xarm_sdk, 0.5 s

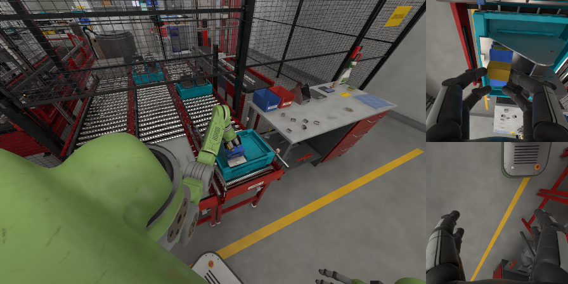R 355 -291 198, 0 0 -100, 0 100 0, 126, tips 18 -74 147, 18 74 147, -18 74 147, -18 -74 147. L 597 366 261, 27 -19 -94, 40 91 -7, 32, tips 18 23 146, 18 -25 146, -18 -18 145, -18 17 145. Base. Head 43 46. Camera 92 56 887, 51 48 -72, 68 -73 0
right.set_servo_cartesian([354.9, -291.3, 198.0, 180.0, -0.1, -180.0])
right.set_gripper_position(850)
right.move_thumb(18.4, -73.8, 146.7)
right.move_index(18.4, 73.7, 146.7)
right.move_middle(-18.4, 73.7, 146.7)
right.move_ring(-18.4, -73.7, 146.7)
left.set_servo_cartesian([596.7, 365.9, 260.6, -176.0, 19.0, 157.6])
left.set_gripper_position(213)
left.move_thumb(18.3, 22.5, 146.3)
left.move_index(18.4, -25.0, 146.4)
left.move_middle(-18.4, -17.6, 144.9)
left.move_ring(-18.4, 17.1, 145.0)
base.move(0.0, 0.0, 0.0)
head.move(43.0, 45.8)

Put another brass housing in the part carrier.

right.set_servo_cartesian([355.1, -291.2, 197.9, 179.9, -0.1, -180.0])
left.set_servo_cartesian([596.6, 365.7, 253.5, -176.3, 21.9, 155.9])
left.set_gripper_position(113)
left.move_thumb(18.3, 19.5, 145.8)
left.move_index(18.4, -19.3, 144.6)
left.move_middle(-18.4, -18.1, 144.3)
left.move_ring(-18.4, 17.6, 145.1)
base.move(0.0, -0.1, 0.0)
